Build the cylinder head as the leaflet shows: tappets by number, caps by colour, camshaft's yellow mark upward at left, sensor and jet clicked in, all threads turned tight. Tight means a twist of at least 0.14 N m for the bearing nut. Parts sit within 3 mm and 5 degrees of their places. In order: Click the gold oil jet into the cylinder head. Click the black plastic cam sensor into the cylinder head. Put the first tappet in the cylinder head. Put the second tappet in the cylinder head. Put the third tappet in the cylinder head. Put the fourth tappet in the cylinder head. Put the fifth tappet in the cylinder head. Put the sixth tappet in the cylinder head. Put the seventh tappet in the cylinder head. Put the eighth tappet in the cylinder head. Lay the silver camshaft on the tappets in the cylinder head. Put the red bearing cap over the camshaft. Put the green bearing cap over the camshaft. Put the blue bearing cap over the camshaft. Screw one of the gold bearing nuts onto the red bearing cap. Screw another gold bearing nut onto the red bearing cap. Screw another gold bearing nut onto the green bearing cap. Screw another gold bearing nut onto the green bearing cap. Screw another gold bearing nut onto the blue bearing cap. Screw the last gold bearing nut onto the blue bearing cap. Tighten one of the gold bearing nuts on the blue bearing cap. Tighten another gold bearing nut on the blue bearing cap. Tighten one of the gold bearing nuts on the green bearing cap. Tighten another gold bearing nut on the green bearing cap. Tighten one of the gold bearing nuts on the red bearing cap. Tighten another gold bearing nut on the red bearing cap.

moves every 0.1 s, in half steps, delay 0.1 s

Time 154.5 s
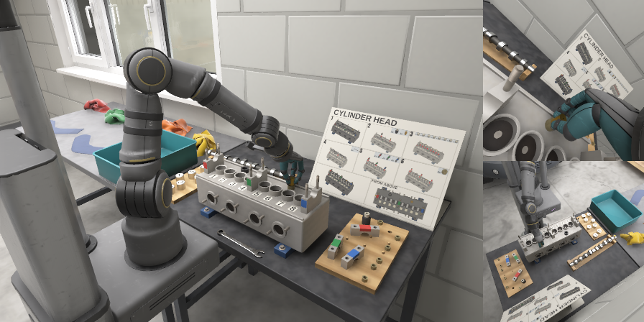C526 R530625472501600500578499563003t517530603i521547606m504545603e451534432

hold
R500522502
hold
R500522502
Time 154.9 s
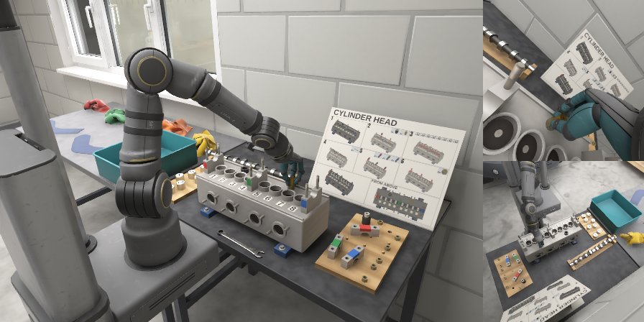C526 R530626472502600500577499563003t518530604i521547606m504545603e452534433

R500524502498500502500
hold
hold
hold
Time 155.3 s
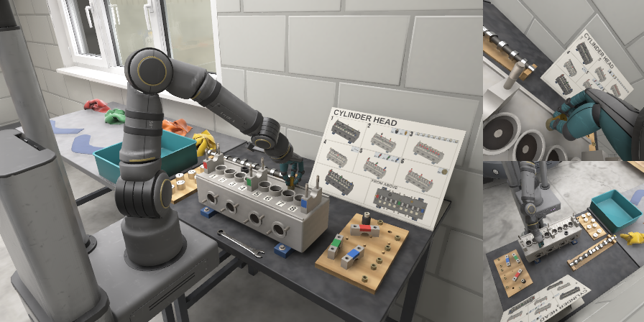C526 R530626472502600501577498563003t518530604i521546606m504544602e452534433

R502502502498500502500t503543468i492474485m499481488
R500502502t501539475i493477488m500484491
R498494502t500534481i494480490m500487493
R498488502t499528486i495483492m500490494
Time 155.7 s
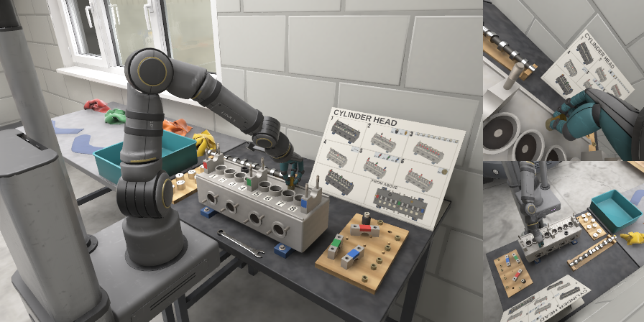C526 R530625472501600500577499564003t518530604i521547606m504544603e451534432

R500488502t499525489i495484493m500491495
Rt499522490i496484493
Rt499521492i499484494m501491495
R504492500t500520492m502492495
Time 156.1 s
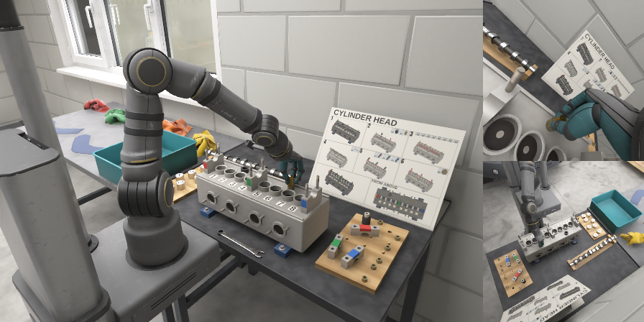C526 R530625472501600500577500564005t516530604i517549606m502545604e451534430

Rt500519492i499485494
Rt499519492i497487494m502493495
R500500500i496488495
Rt499519492
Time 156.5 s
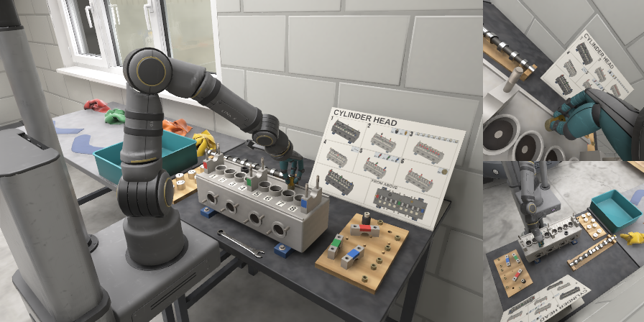C526 R530624472501600500577500563005t518529604i521548606m505545604e451534430

Ri496487495
R498498502
R500500500500500500500
hold
hold
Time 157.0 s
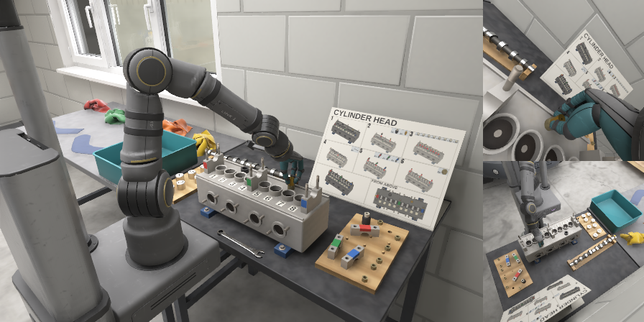C526 R530625472501600500578499563005t518529604i521549606m505546604e451534430

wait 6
R500496502t499510497i498492498m500495498
R500494504t500501500i500499500m500499500
Rt500499500i500501500m500501500
R500492504t500499500i500502500m500502500
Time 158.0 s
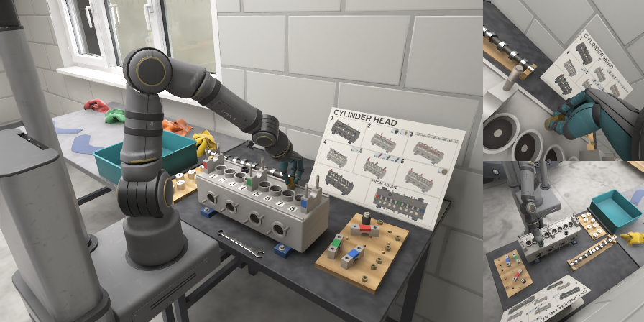C526 R530624472501600500577499563007t518528605i521549607m505546604e451533430

R500482502t500499499i499503499m500503499
R504470500t500498499i500503499m500503499
R524460496t498493499i499509499m500509500
R549462490500504500500t496488500i499512500m500514501
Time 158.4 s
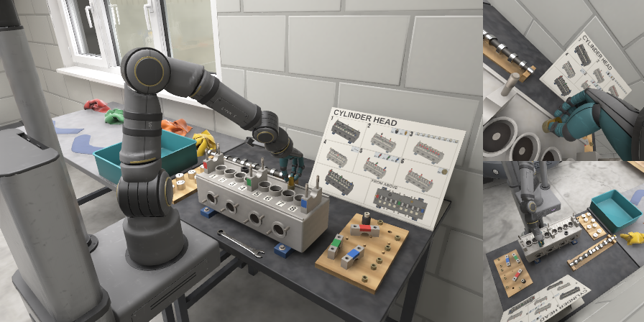C526 R530621472501600500577499563013t518525604i521552606m505550604e450533428

R583486486500508502500t496492500i499509499m500511501
R607516484500510502500t496496501i500504500m500505501
R621538481500512502500
R625546481500512500500
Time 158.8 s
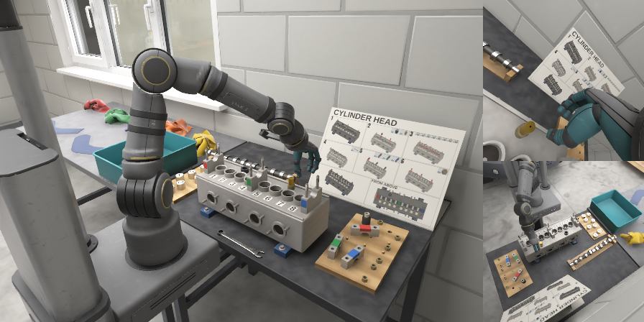C526 R545619470500600499580500560033t514516605i520562605m505562605e459539442

R625546479500514498500
R625546479502514498500
R623544479502514498500e598586527
R619544481502512500500e593592515
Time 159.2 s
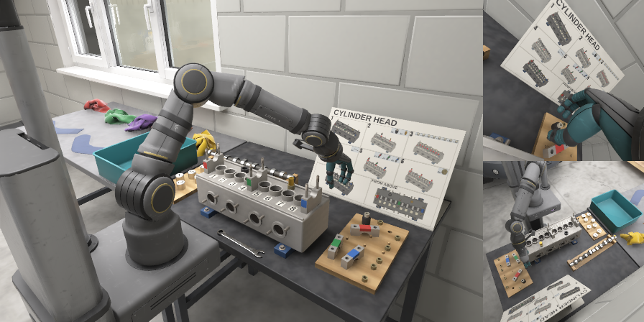C526 R568627466500600499585501553033t513516605i520562606m505561605e477553450

R597548485500508500500
R571552489500506498500
R540546493
R516534499
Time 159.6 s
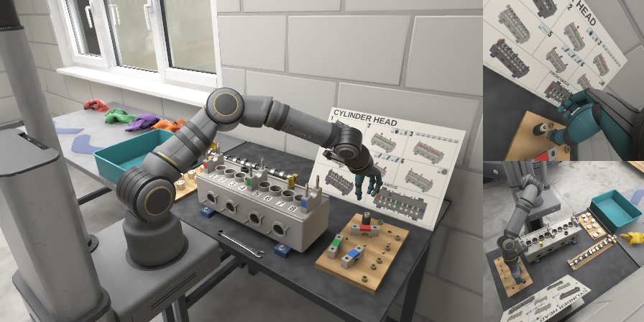C526 R584636463499600500587501549033t513517605i520562606m505561605e489566450

R504520500
R500512500
hold
hold
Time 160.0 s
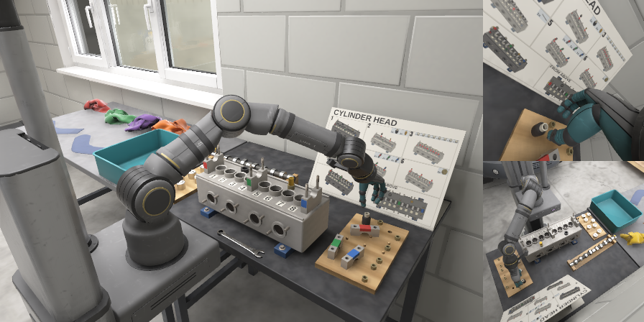C526 R585640463500600500588500548033t513517605i520562606m505561605e490567450

hold
R498514500t500506500i500496500m500497500
R496530500t500508500i500493500m500495500
R496544500t500508500m500495500
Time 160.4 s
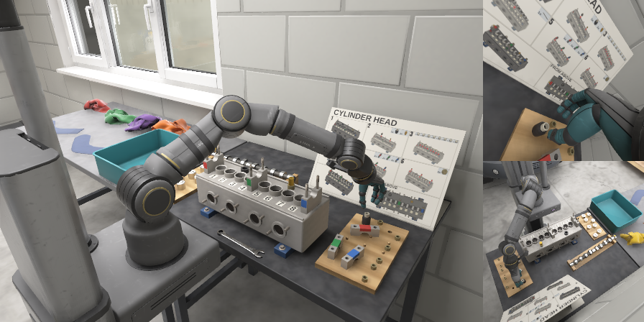C526 R585642463500600500588500548029t513519605i520560606m505560605e490567450

R498544502t500507500i500493500m500495500
R498538500500498500500t500506500i500493500m500495500
R498526502t500506500i500493500m500495500
R500512500t500506499i500493499m500495499
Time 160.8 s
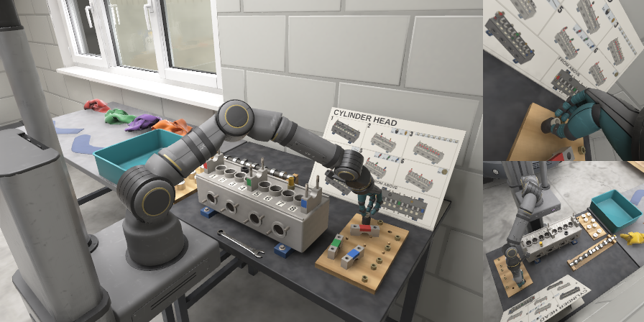C526 R585649464500600500587500549013t513527605i520551606m505554605e492570450

Rt500507499i500493499m500495499
Rt500502499i499498499m500499500
Rt500508497i498496499m500497499
R500502500t501515494i498494497m500494497
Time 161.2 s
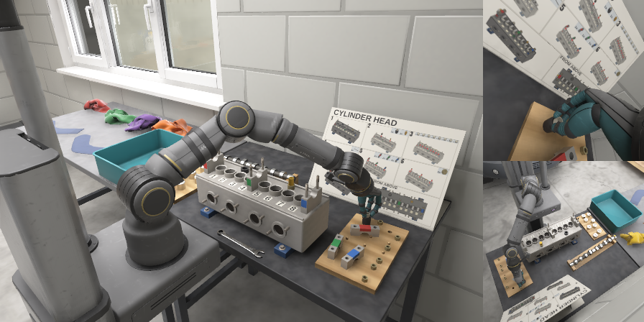C526 R585650464500600500587500549008t513529605i521548606m505551605e492570450

Rt502518493i498491497m500492497
Rm500492496
R500500500m500491496
R500488500
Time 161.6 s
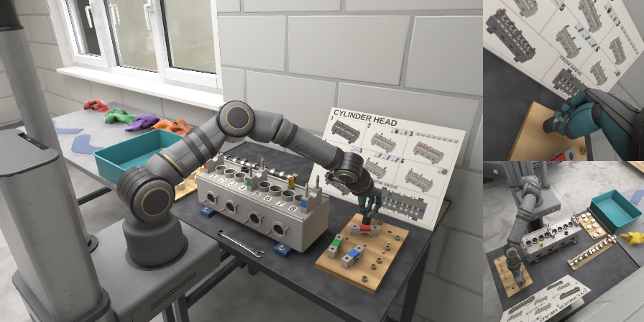C526 R585650464500600500587500549006t512531604i520547606m505552605e492570450

R498470500
R490438503
R479414508e465454511
R451408522500496500500e443438516
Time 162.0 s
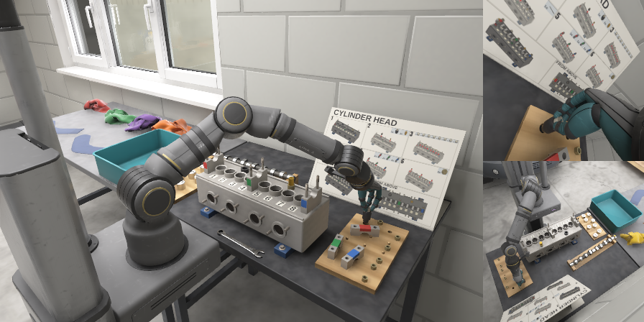C526 R584643464500600500587500549005t512532604i521548606m506550605e491568450

R426416534500494500500
R403436543500490502500
R391450546500488502500
R387460548500486502500
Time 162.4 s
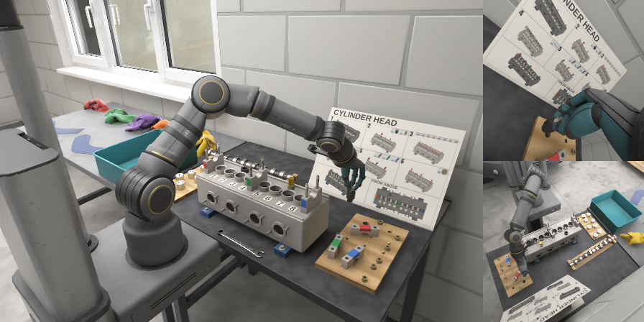C526 R568628471500600500585500553005t512532604i521548606m506550605e475552452

R385462549500486502500t504515495i498491496m499493497
R385464549498486502500
R385464549498486500500e413452466
R385464551500486500500e417458460
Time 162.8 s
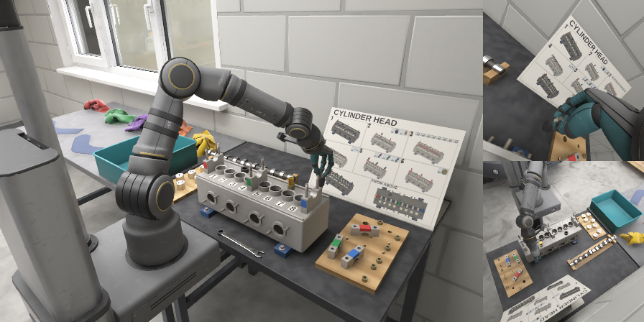C526 R547622480500600500580500560004t513532604i521547605m505550605e459541447

R385462551500486500500
R385462551500486502500
R389462548500486502500
R403468543500488502500
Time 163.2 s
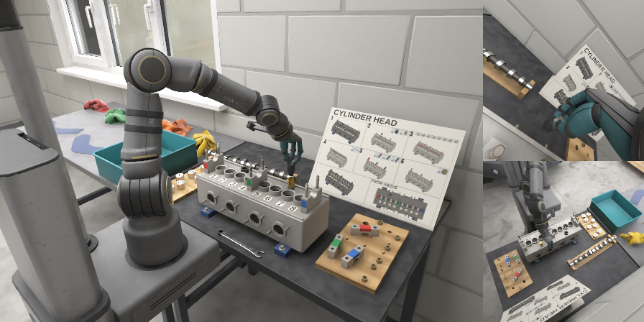C526 R526615489501600500574499567004t513532604i521548605m505550605e446534436

R418474536498488502500
R426480534498490502500e458496481
R418476536498490500500e432504503
R405468543500488500500e409510511
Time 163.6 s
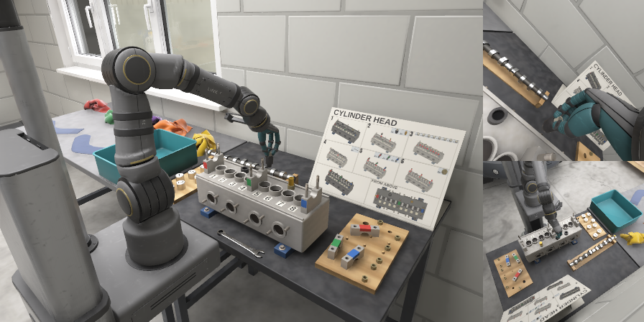C526 R512611495500600499570501572004t513532604i521548605m505550605e438533431

R407482541e420512508
R424510534502492500500e450510504
R455530519
R481530509
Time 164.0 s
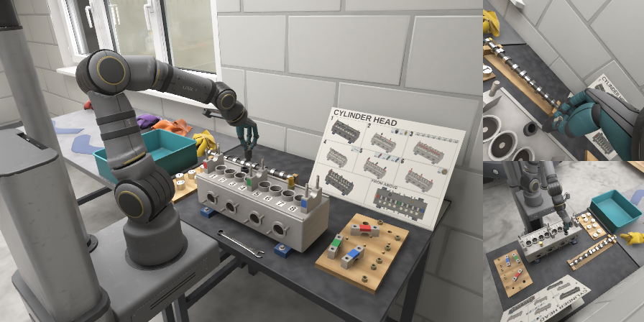C526 R497611501501600500566499575004t513532604i521548605m505550605e427535432

R496522502
R500516500
hold
R502504500
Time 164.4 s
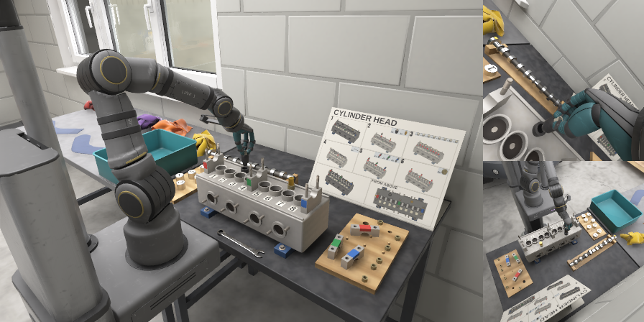C526 R496614502500600500566500575004t513532604i521548605m505550605e428535432

hold
hold
R502500500
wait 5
R504500500
hold
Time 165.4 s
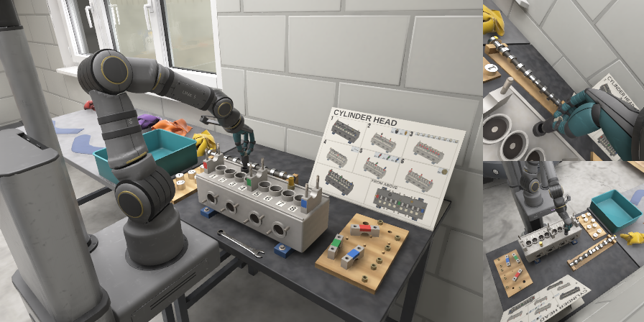C526 R496614502500600500566500575004t513532604i521548605m505550605e429535432

hold
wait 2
R500502500
R500504500502500496500
R498506500504500494500
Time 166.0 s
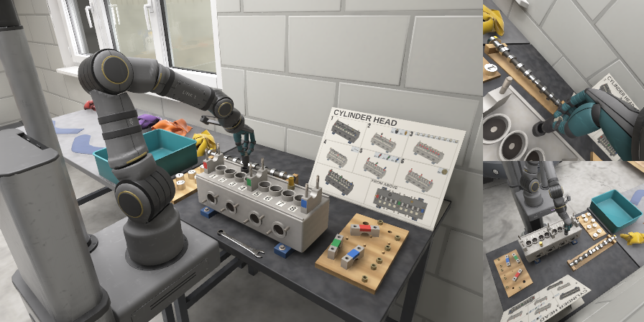C526 R496614502500600500566499575004t513532604i521548605m505550605e429535432

R500508500506500494500
R500508500
R502506500504500498500
R502506500
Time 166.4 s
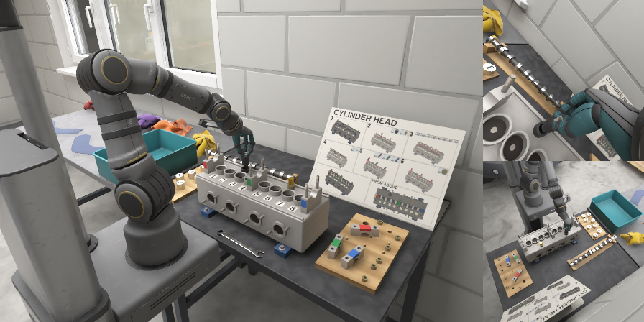C526 R496616502504600503566495575004t513532604i521548605m505550605e429534431

R502506500
R502508500
R502500500
hold
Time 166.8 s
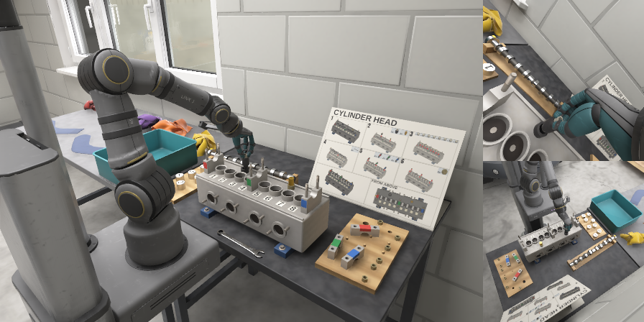C526 R496616502505600504566494575004t513532604i521547605m505549604e429534431

Rt502515494i497490496
hold
hold
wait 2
R502494500
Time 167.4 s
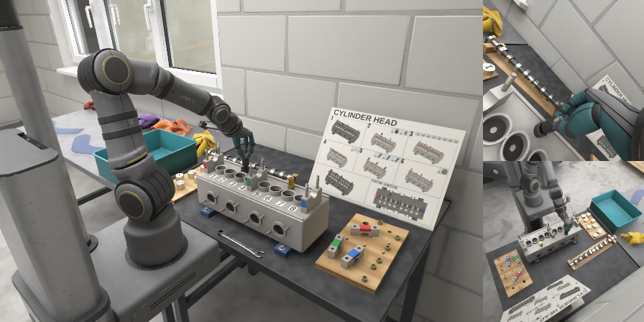C526 R496616502504600504566494575004t513532604i521548605m505550605e429534431

R500488500
R500486500
R502490500
hold
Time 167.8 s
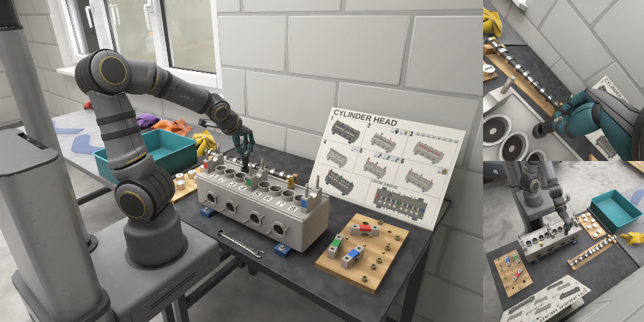C526 R496614502504600504566494575004t513532604i521548605m505550605e428535430

R502500500
hold
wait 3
R500504498
R500506498
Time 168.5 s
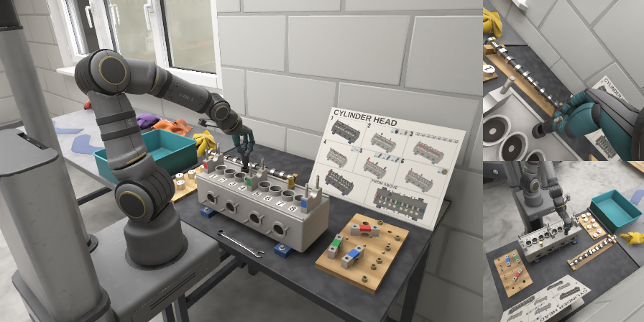C526 R496615502504600504566494575004t513532604i521548605m505550605e428535430

R498508498
R500508500
R500508500
R502508500
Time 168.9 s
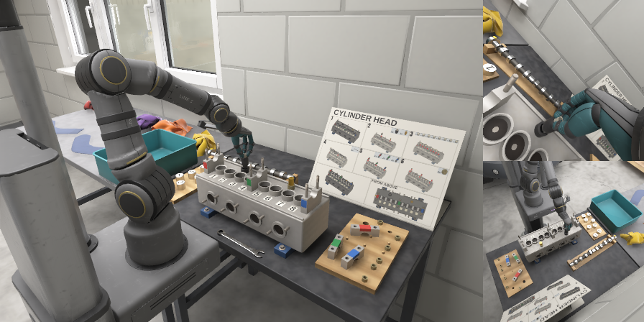C526 R496616502504600504566494575004t513532604i521548605m505550605e428534430

R502506500
R502506500
R502508498
R502510498
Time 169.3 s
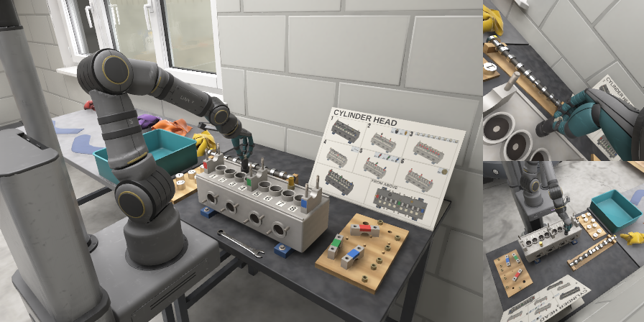C526 R496617502504600504566494575004t513532604i521548605m505550605e429534431

R502512500
R502510500
R502508500
R502500500
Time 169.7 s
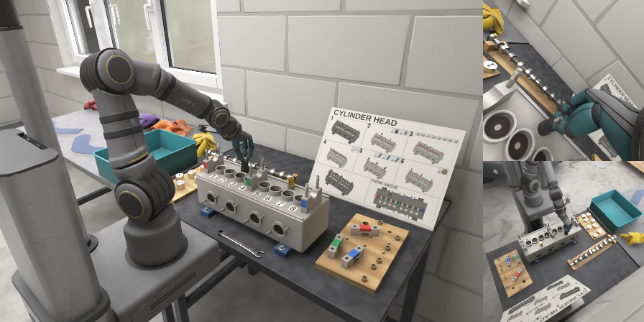C526 R496619502505600504566494575004t513532604i521548605m505550605e431534431

hold
hold
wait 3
Rt502516494i497489496
R502504500t504530484i496482491m500487493
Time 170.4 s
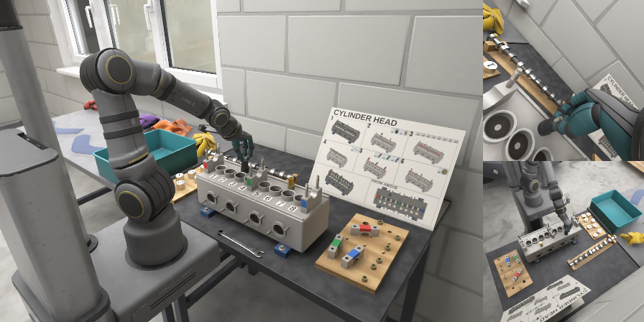C526 R496619502504600504566494575004t513532604i520548605m505550605e431534431

R502510500t507542469i494474485m499479487
R502514500t509545464i494472483m498477485
R502516498i494471482m498477485
R502518498t509545463i494474484
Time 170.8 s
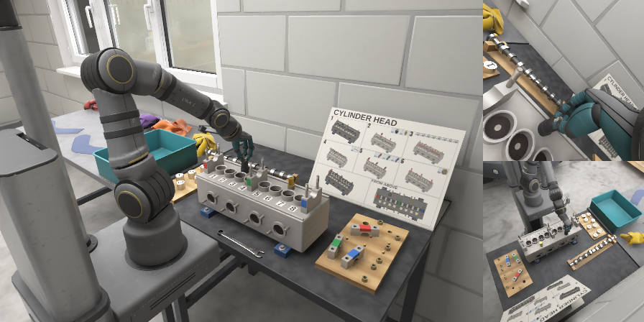C526 R496619502505600505566493575003t513532604i520547605m505549604e431534431

R502518500
R502518500
R502520500
hold
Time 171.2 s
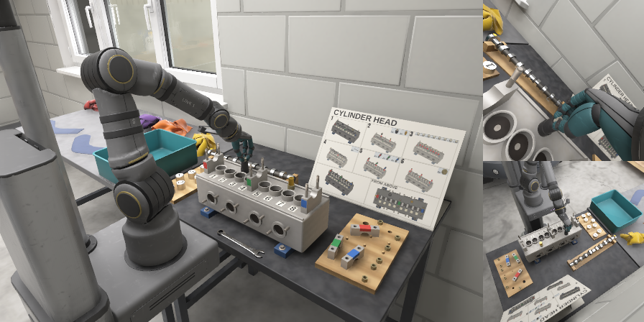C526 R496619502505600505566493575003t513532604i520547605m505548604e432534431

R502518498
hold
hold
hold
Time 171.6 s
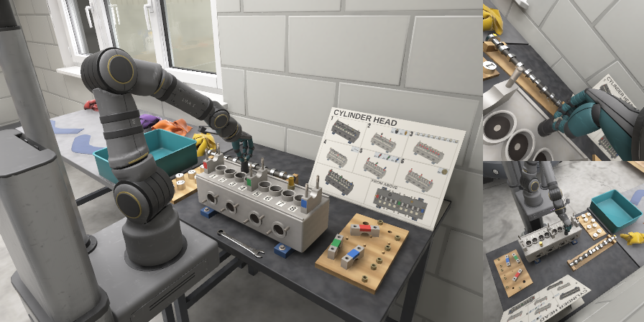C526 R496619502505600505566493575003t513531604i520546605m505548604e432534431

R504502502t508544465i494476486m499480487
R502500500t506540472i495479489m499483489
R502494500t505535479i496482491m499486492
R504486500t504529484i496485493m500489494
Rt503526487i497486494m500490494
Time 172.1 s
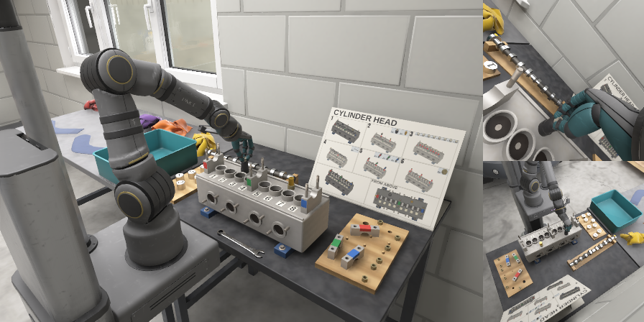C526 R496619501504600504566494575003t513532604i520547605m505549605e431534431

Rt502524489i499485494m498490494
R504488500500500500500t503522490i500486494m499491494
Rt502521491i498488495m499491495
Rt502520491i497489495m500492496
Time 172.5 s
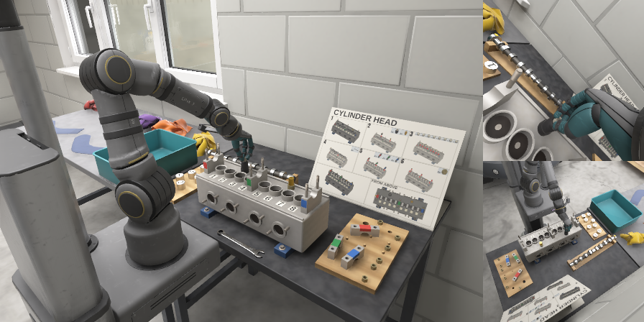C526 R495618501504600503566495575004t513532604i521547605m504549604e430534431

R502500498t502520492i497490496
hold
hold
Ri497489495
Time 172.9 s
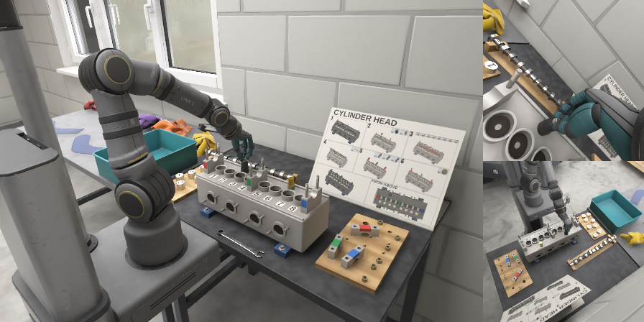C526 R495618501504600503566495575004t513532604i520548606m504549604e430534431

R502500500t502517493i498490496m500494497
R502496500t501507498i499496499m500497499
R504494502t500499500i500501500m500501500
R504492502t500499500
Rt500499500i500502500m500502500
R502486500t500499499i500502500m500503500
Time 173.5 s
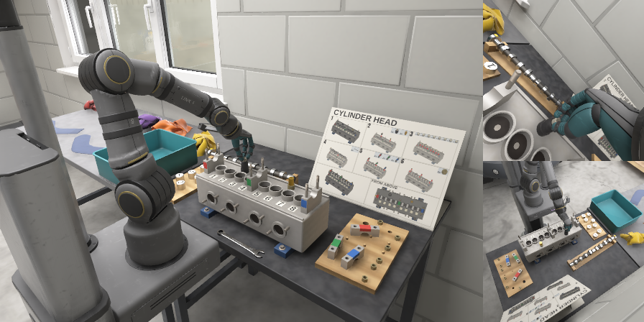C526 R496618502504600503566495575008t513529605i521549606m504550604e430534431

R500472500t500496499i500505500m500505500
R495448512t500489500i499510500m500510501
R484428527t500485501i499514500m501515501
R468434558t500483500i499516499m501518500
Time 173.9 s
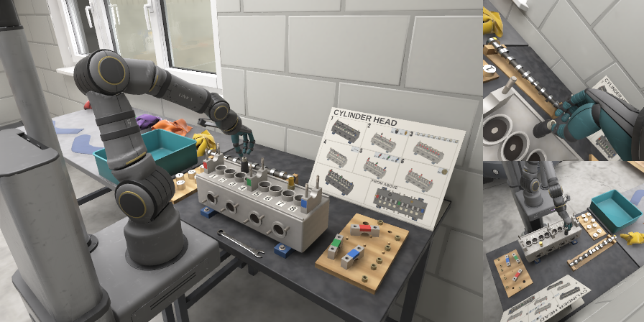C526 R495611503504600504566495575021t513523604i520556606m504558605e424536431

R450456586498500502500m501512500
R440480605i500507500m500505500
R436494611498500504500
R436504613t500498500m500499500
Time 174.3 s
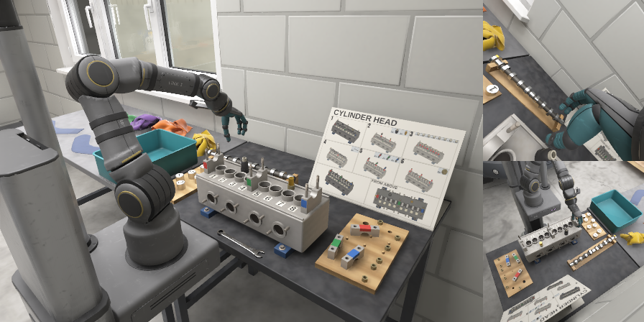C526 R487604515504600502566496575048t513510604i520570605m505571605e419539437

R436512613
R438530607500500502500
R441548601498500502500
R450576584e487564567
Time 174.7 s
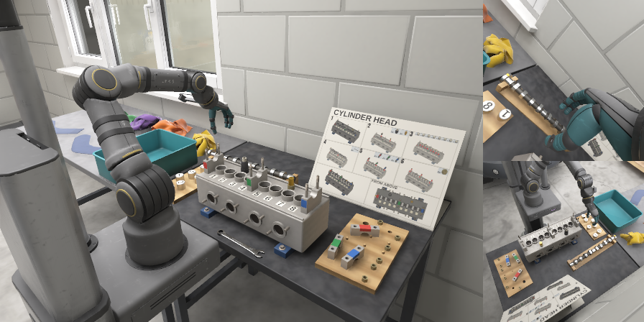C526 R475606536502600501566497575051t513508604i520571606m505571605e415548450

R461596569500498502500e490562559
R473614546500498504500e494558549
R484620529
R495612514
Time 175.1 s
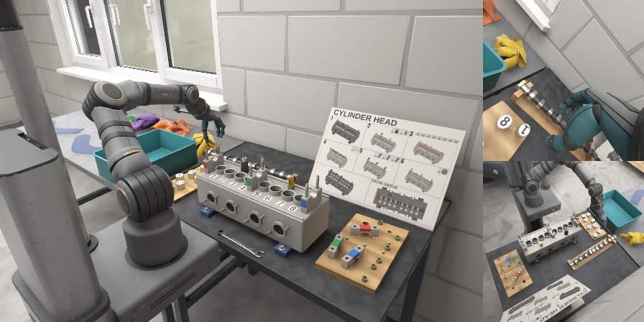C526 R467622549501600500566500576051t513508604i520571606m505571605e413559462

R498598506
R502570502
R502546500
R502524498
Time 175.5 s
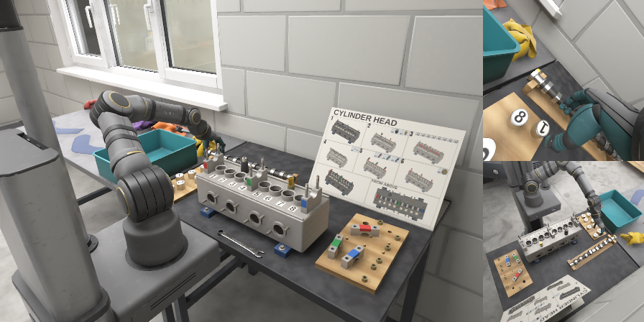C526 R466641551500600500565500576051t513508604i520571606m505571605e413566467

R502514498
hold
R502502500
hold
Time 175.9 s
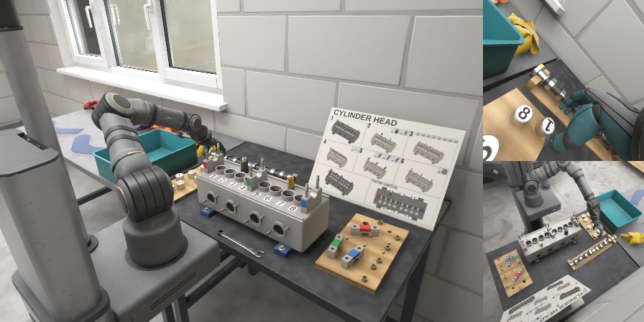C526 R466644551500600500565500576051t513508604i520571606m505571605e413567468

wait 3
Re518482499
Re534468498
Re546460497
Re544466497
